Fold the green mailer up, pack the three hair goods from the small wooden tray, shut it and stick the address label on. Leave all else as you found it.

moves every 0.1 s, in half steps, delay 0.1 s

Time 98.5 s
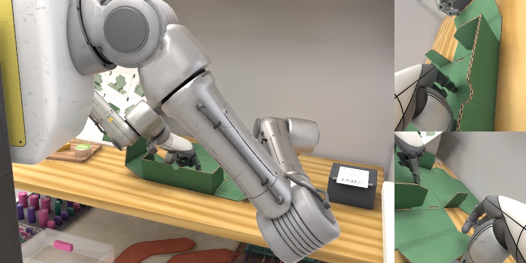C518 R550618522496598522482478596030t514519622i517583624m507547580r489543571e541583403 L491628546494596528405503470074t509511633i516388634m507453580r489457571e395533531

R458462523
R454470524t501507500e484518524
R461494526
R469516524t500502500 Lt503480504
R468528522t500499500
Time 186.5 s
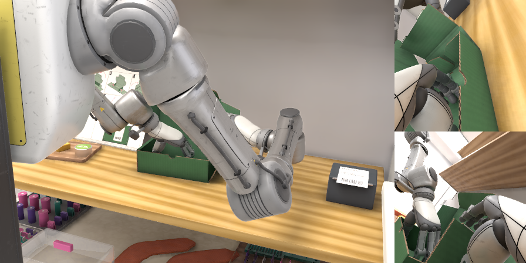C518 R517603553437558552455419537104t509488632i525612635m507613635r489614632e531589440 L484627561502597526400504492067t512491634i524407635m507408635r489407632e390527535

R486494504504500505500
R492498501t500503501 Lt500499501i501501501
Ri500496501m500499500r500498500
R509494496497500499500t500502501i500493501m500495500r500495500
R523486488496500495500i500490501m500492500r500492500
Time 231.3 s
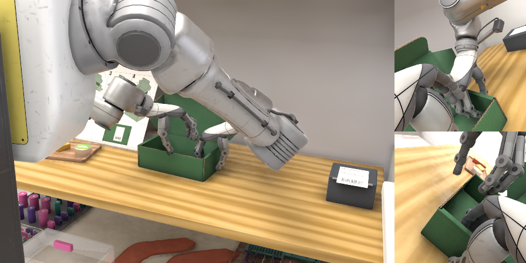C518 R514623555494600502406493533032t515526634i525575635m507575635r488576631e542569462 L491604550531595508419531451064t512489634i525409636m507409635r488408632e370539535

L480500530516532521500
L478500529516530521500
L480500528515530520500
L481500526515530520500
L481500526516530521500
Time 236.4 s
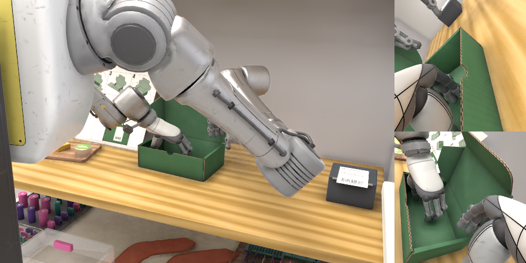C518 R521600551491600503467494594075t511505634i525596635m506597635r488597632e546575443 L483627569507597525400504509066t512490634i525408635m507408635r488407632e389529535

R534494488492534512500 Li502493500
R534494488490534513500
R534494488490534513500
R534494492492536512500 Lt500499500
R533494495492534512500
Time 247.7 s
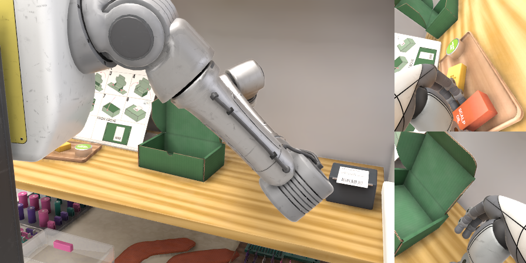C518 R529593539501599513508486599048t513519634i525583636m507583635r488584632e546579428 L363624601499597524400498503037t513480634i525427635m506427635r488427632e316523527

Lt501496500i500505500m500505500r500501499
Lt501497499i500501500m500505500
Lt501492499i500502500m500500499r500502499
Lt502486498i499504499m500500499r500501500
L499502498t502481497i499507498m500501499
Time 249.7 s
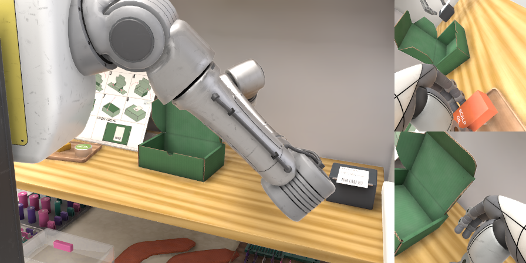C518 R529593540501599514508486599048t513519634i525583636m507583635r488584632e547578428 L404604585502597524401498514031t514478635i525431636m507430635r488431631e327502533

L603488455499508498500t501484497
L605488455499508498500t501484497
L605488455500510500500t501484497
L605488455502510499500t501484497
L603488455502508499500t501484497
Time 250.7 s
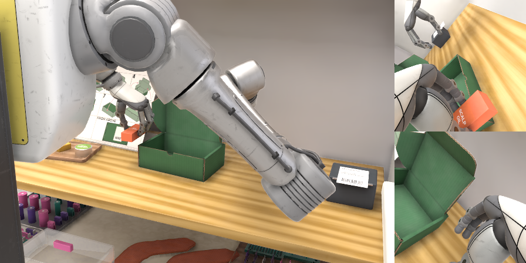C518 R529593539501599513508487599048t513519634i525583636m507583635r488584632e547579428 L458600564505597523405498530031t514478635i525431636m507431635r488431631e367498540

L608504484501510497500t500484497
L609506490502508499500t500484497
L593526508502506499500t500484497
L570552531t500484497
L538580533t500484497
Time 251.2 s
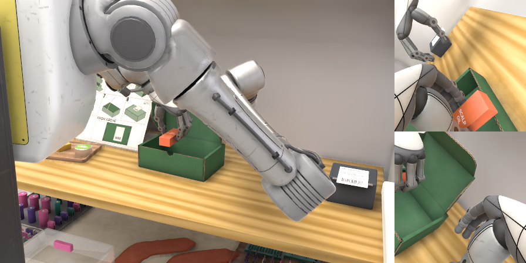C518 R529593539501599513508486599048t513519634i525583636m507583635r488584632e547579428 L487603562507597523407498537031t514478635i525431636m507431635r488431631e394505536

L514596518t500484497
L500584504t500484497
L495554498502500499500t500484497
L493526499t500484497
L495516498t500485497i499508497
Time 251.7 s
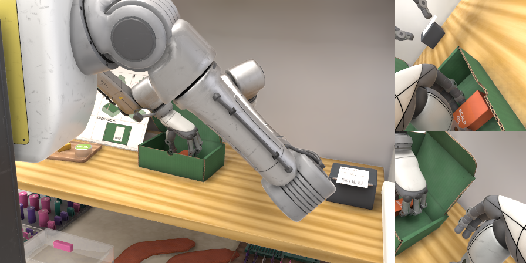C518 R529593540501599513508487599048t513519634i525583636m507583635r488584632e547579428 L493623567508597522407499538031t514478635i525431636m507431635r488431631e403528530

L496508500t500488498i499506498m499503499r501501500
Lt500488498
Lt500486497i499507498
Lt500485497i499508498m500504499
Lt500485497
Lt500494499i500504499m500502499r500501500
Lt500501500i500500499m499500500r499500500
Li500499500m500499500r500499500
Lt500501500m500499500
Li500499500m500499500r501498500
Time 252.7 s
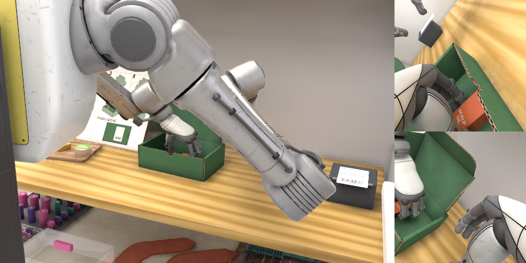C518 R529593539501599513508486599048t513519634i525583636m507583635r488584632e547579428 L493625567508597523407498538034t514480634i525430635m506429635r489429631e403531529

Lt500502500i500498500m500498500r500498500
Lt499505500i500493500m500493500r500493500
Li500489500m500490500r500490500
Lt500501500i500492500r500492500
Lt500498500
Lt501496500
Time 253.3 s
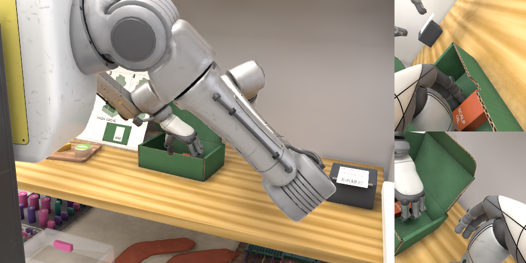C518 R529593539501599513508486599048t513519634i525583636m507583635r488584632e547579428 L492625567508597523407498538049t513484634i525419636m506420635r489420631e403531529

Lr499499500
Lm501500500
L497496497
L497474497
L497446497
L497444499
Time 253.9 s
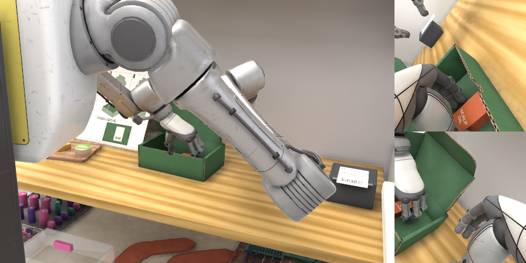C518 R529594539501599513508487599048t513519634i525583636m507583635r488584632e547579428 L492622567508597523407498538045t513480634i525419636m507418635r488418631e403529529

L497472497
hold
hold
hold
hold
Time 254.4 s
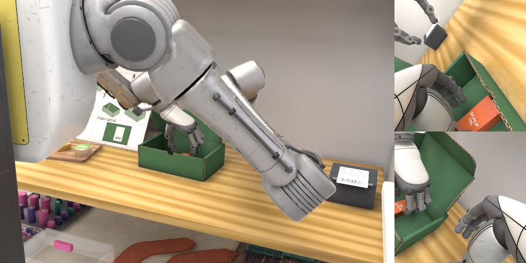C518 R529594539501599513508487599048t513519634i525583636m507583635r488584632e547579428 L492617567508597523407498538045t513480634i525419636m507418635r488418631e401523531

L497496497
L495496498
L495496498
hold
hold
L477464488500496500500t500502500i500498500m500498500r500498500
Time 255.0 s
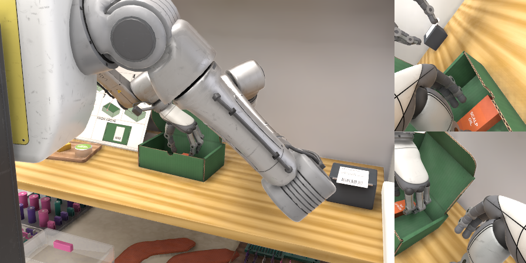C518 R529593539501599513508487599048t513519634i525583636m507583635r488584632e547579428 L492617567508597523407498538045t513480634i525419636m507418635r488418631e401522532

L456434478499490498500t499505500i500494500m500495500r500495500
L426432480497478497500t499508500i500491500m500491500r500491500
L406456484494470496500t498510500i500489500m500490500r500490500
L394470492492466497500t498511500i500489500m500489500r500489500
L395478493492464497500i500492500
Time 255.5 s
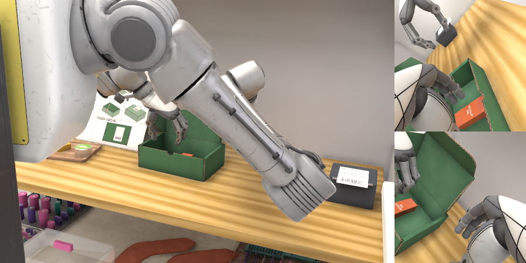C518 R529593539501599514508486599048t513519634i525583636m507583635r488584632e547579428 L477605563506597522402501522065t512489634i525408636m507409635r488408631e385506538

L399484498492464497500
L406486504492464497500
L416490512492464497500
L424494520493464499500
L431500526493464499500
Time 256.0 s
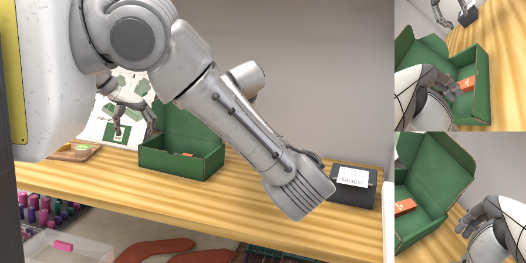C518 R529593539501599514508486599048t513519634i525583636m507583635r488584632e547579428 L453602565503599517401505489077t511495634i525402636m507403635r488402631e361500540

L434500529495464498500
L437502530494464496500
L437500532494464496500
L438500533494462496500
L437502532495462498500e469498494
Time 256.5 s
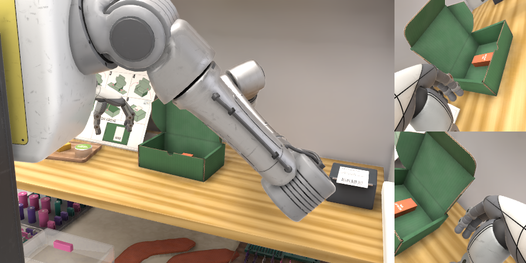C518 R529593539501599514508486599048t513519634i525583636m507583635r488584632e547579428 L436602573501599512410506457077t511495634i525402636m507403635r488402631e346500539

L437502532495464498500e471494493
L437500532495464498500
L437502530494464496500
L437502532494464496500
L437506532495464498500
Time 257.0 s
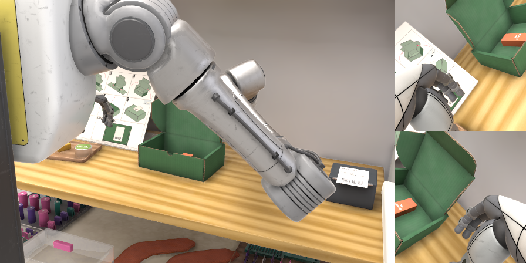C518 R529593539501599513508487599048t513519634i525583636m507583635r488584632e547579428 L420603581501600506429505430077t511495634i525402636m507403635r488402631e337500537

L441516530495466498500
L453544523497472497500
L469566514497482499500e499560503
L483554505500490500500e509548505
Le505522502
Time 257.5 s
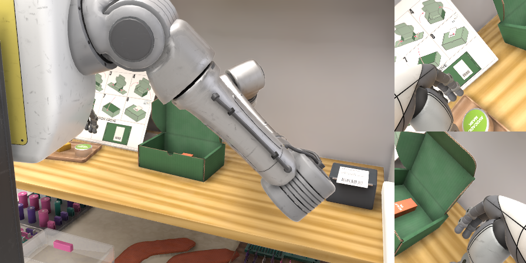C518 R529593539501599514508486599048t513519634i525583636m507583635r488584632e547579428 L409613587502600502447503415077t511495634i525402636m507403635r488402631e331507535

hold
hold
hold
hold
L500500500
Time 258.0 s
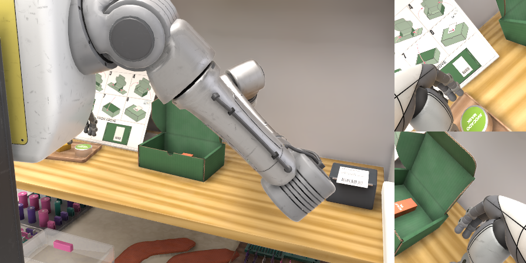C518 R529593539501599514508486599048t513519634i525583636m507583635r488584632e547579428 L409614587502600503448504414077t511495634i525402636m507403635r488402631e331509535

hold
hold
L499498498
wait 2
L501520497
L504540494
L504546494
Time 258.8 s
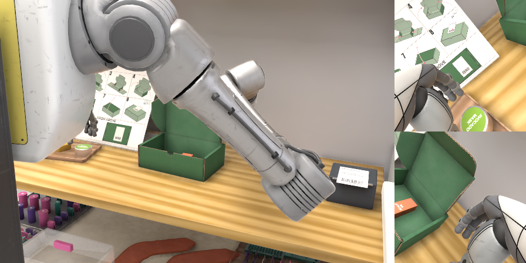C518 R529593539501599514508486599048t513519634i525583636m507583635r488584632e547579428 L409616587502600503448504415077t511495634i525402636m507403635r488402631e332511535

L501534497500500500500t500501500i500501500m500502500r500502500
L499524498t500498500i500504500m500505500r500505500
L498516496
Li500504500m500505500r500505500
Lt500498500i500504500m500505500r500505500
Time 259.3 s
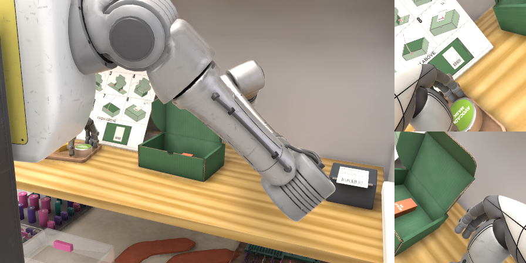C518 R529593539501599513508486599048t513519634i525583636m507583635r488584632e547579428 L410625587502600503448503415072t511495634i525405636m507407635r488406631e333519535

Li500504500m500505500r500505500
Lt500498500i500504500m500505500r500505500
Lt500498500i500505500m500505500r500505500
Lt500498500m500505500r500505500
Lt501497500i500505500m500505500r500505500
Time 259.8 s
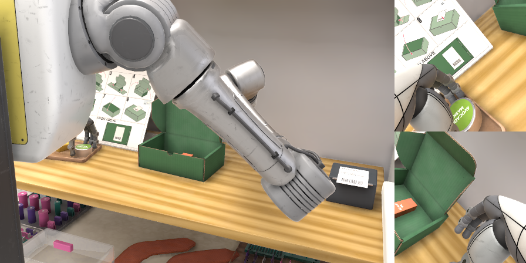C518 R529593539501599513508487599048t513519634i525583636m507583635r488584632e547579428 L410625587502600503448504414065t512492634i525408636m507414636r488413631e332520535

Li500505500m500505500r500505500
Lt501497500m500505500r500505500
Lt501496500i500505500m500506500r500505500
Lt500501500i500505500m500500499r500505500
Li500505500r500505500
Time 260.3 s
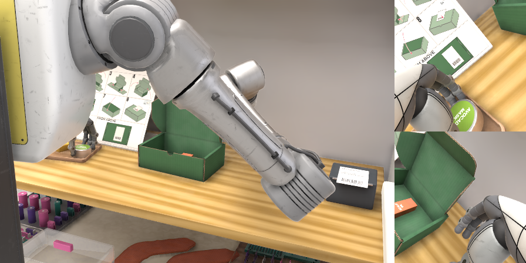C518 R529593539501599513508487599048t513519634i525583636m507583635r488584632e547579428 L409625587502600503448503414056t512489634i525414636m507420636r488421631e332520535

Li500505500r500505500
L499496498i500506500r500505500
L497492499i500506500r500505500
L497480499i500502500m500499501r500505500
L499464498t501491499i499503499m500501500r500496500e504466505
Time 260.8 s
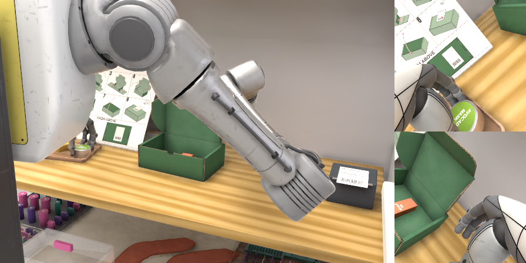C518 R529593539501599513508487599048t513519634i525583636m507583635r488584632e547579428 L409624587502600503448503415055t512491634i525422636m507419635r488429631e332519535

L505432496t501483499i499506499m500503500e508438508
L516406491t501478498i499510498m499505499e509414505
L546416476t501481498i499512497e528428510
L578446458t501480497i499516496m500508498r500502500e559454516
L599466451t501480497r500504500
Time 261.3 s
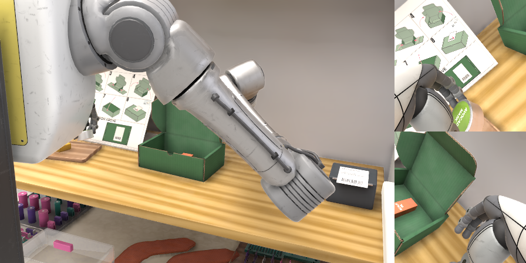C518 R529593539501599513508487599048t513519634i525583636m507583635r488584632e547579428 L413609585502600503448504414051t512487634i525420636m506420635r488425631e334505536

L602478449t501480497i498516497
L601478447t501479497i498515497e583490514
L601480445t501479497e590490511
L601480447t501479498e593492508
L604484453t501479498e597496504
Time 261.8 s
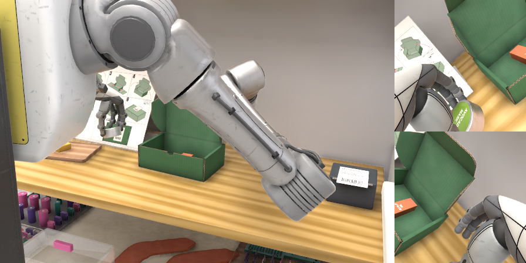C518 R529593540501599513508487599048t513519634i525583636m507583635r488584632e547579428 L439602572502600503448503414051t512488634i526422636m507421635r488429631e354500540

L607488460t501479498e598502499
L608496468t501478497e600508494
L610500472t501478497e604514488
L611498474t501478497e603514481
L611498474t501478497e601516476
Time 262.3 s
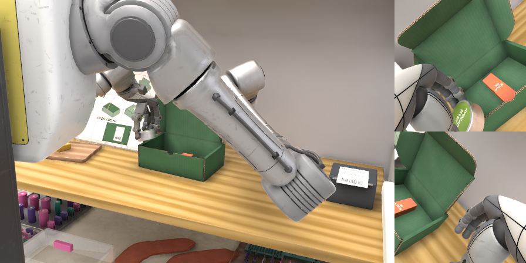C518 R529594539501599513508487599048t513519634i525583636m507583635r488584632e547579428 L468601563502600502448503414051t512488634i526422636m507421635r488429631e379500539

L610500476t501478497e603522471
Re497494503 L611500480t501478497e602526464
Re500500504 L607510486t501479497e599536457
L588534508t501479497e584558457
L566554532t501479497e563582460
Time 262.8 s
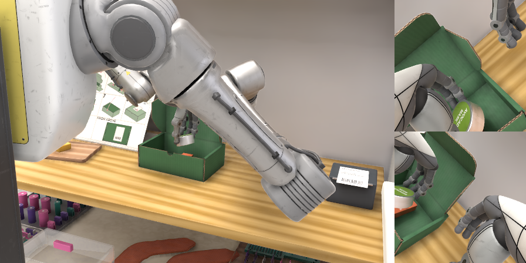C518 R529594539501599513508487599048t513519634i525583636m507583635r488584632e547579428 L497603558501600502448502414050t512488634i526422636m507421635r488429631e406506531

L534586529t501479497e531618467
L511598515t501479498e507638471
L495578504t501479498e497612477
L492546501t501479498e495572483
L494522501t501478497e497542488
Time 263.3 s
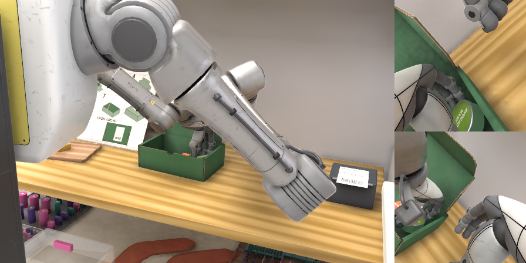C518 R529594540501599513508487599048t513519634i525583636m507583635r488584632e547579428 L507622562501600502448502414051t512488634i526422636m507421635r488429631e414531523

L495514498t501478497m500506499e500532489
L494510501t501478497
Lt501478497
Lt501478497
Lt501478497
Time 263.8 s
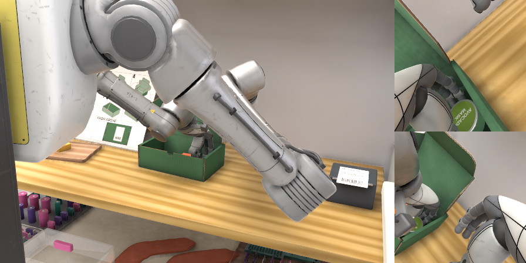C518 R529593539501599514508486599048t513519634i525583636m507583635r488584632e547578428 L507625563502600503448503415050t512488634i526422636m507422635r488429631e413537521

Lt500484498i498511498m500504499
Lt500495500i499504500m500501500
Lt500501500i500499500m500499500
Lr500499500
Lt500501500i500499500m500499500r500498500
Li500499500m500499500
Lt500503500i500497500m500497500r500496500
Lt499505500i500492500m500491500r500492500
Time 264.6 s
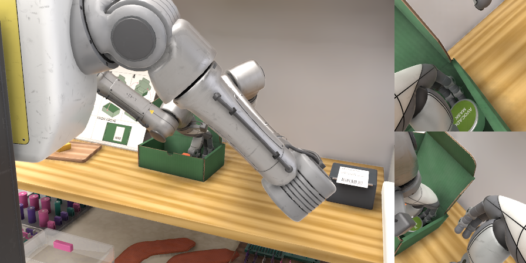C518 R529593539501599513508487599048t513519634i525583636m507583635r488584632e547579428 L506625563502600503448503415054t512490634i526420636m507420635r488427631e413537522

Li499488500m500489500r500487500
Lt500502500r500486500
Lt500499500r500487500
Lt501497500i500499499
Lt501496500
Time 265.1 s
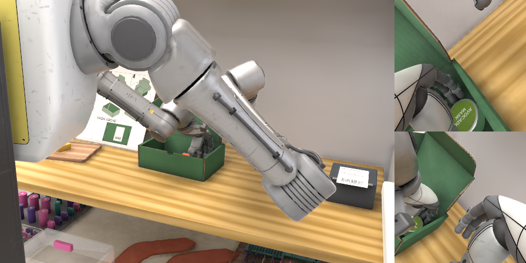C518 R529593539501599513508486599048t513519634i525583636m507583635r488584632e547578428 L506625563502600503448503415070t511494634i525408636m507409635r488411632e413537522

hold
L497492497
L497466497e492496508
L497442499e485484515
L497452499
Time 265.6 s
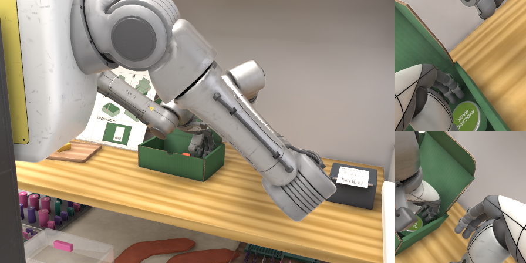C518 R529593539501599513508486599048t513519634i525583636m507583635r488584632e547578428 L506621563502600503448503414066t512491634i525408635m507408635r488407632e412536522

hold
L498496496
hold
hold
hold
hold
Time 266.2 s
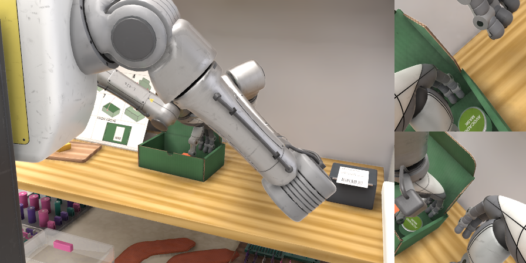C518 R529593539501599513508487599048t513519634i525583636m507583635r488584632e547578428 L506617563502600503448503415066t512491634i525408635m507408635r488407632e410533524

L495498498
hold
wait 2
L477462488t500501500i500498500m500498500r500498500
L454432480
L423434488e424446550
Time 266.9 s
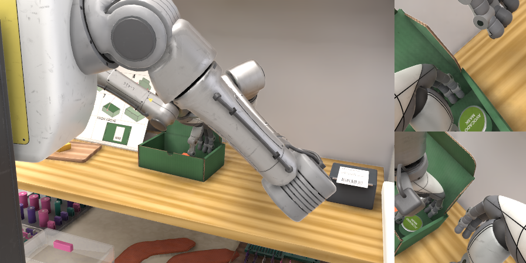C518 R529594539501599513508487599048t513519634i525583636m507583635r488584632e547579428 L505615562502600503448503415067t512491634i525408635m507408635r488407632e408532526

L403460496t500501500e412460544
L390478502498498501500e401470538
L389482505e402474531
L389486505e399482524
L389484505e399482518
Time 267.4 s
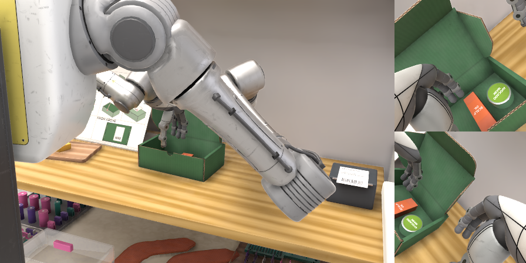C518 R529594539501599513508487599048t513519634i525583636m507583635r488584632e547579428 L482605561503600503449504414069t512492634i525406635m507407635r488405632e384522537

L388486507e401480512
L387488512e403478507
L390492524498498501500e402480501
L393496535e409482496
L396500543e414486492
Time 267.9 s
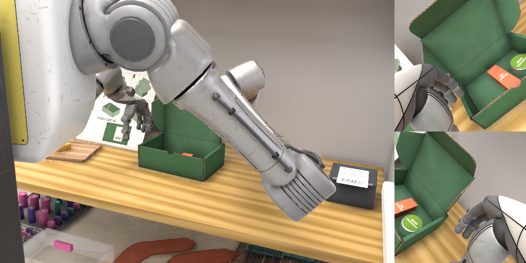C518 R529593539501599514508486599048t513519634i525583636m507583635r488584632e547579428 L454602564502600503449504414069t512492634i525406635m507407635r488405632e358517540

L398502546e421486489
L399502548500498500500e424488485
L400502550e429490483
L401504549e436488482
L401502549
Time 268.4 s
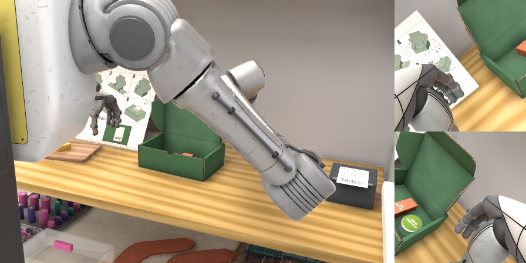C518 R529593539501599513508486599048t513519634i525583636m507583635r488584632e547578427 L429602576502600503450503413069t512492634i525406635m507407635r488405632e336513537

L401502547500498500500
L401500549
L401502549
L401502547501498502500e462486484
L403506547e470486487
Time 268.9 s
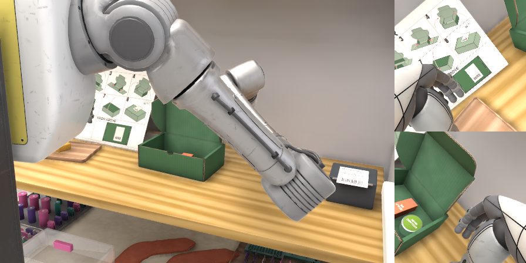C518 R529593539501599513508486599048t513519634i525583636m507583635r488584632e547579428 L404603589502600503451503413069t512492634i525406635m507407635r488405632e320511531

L409514546
L430546535
L459568520
L481554506
hold
